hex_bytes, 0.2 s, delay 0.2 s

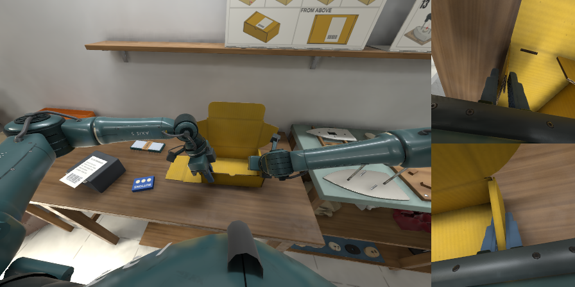R 170 447 369, 4 78 62, 100 1 -7, 9. L -17 426 300, 31 95 -10, 10 7 99, 16. Base. Head 8 42. Camera 473, 0 67 74, 100 0 0

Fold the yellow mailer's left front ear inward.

800800800800800800FFF8058257597397F3805AF9800800800800800
